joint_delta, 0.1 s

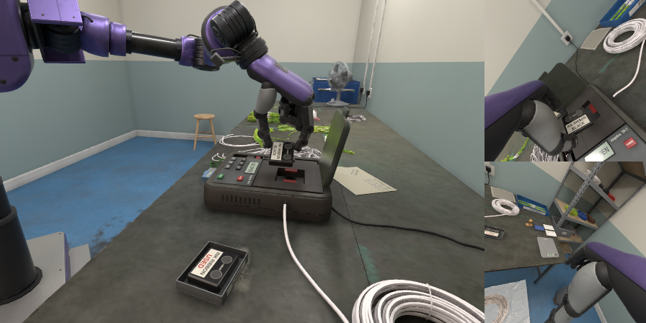R joints 105 16 -84 113 65 -98 94, 662 29 308, 0 0 -100, 100 0 0, 168, tips 26 -19 216, 37 182 218, 7 183 219, -22 184 213, -49 181 180. L joints 38 80 -28 107 46 -92 59, 657 832 164, -16 13 -98, -71 -70 2, 38, tips 26 -37 218, 26 -123 220, 11 -79 110, -18 -75 98, -39 -73 89. Torso joints 403. Camera 1218 329 379, -79 51 -35, 54 84 1

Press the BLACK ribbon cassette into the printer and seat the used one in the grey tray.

R500500500499501499499500 L495500497488481512497485t501481497i502518497m500500500r500500500l501500500
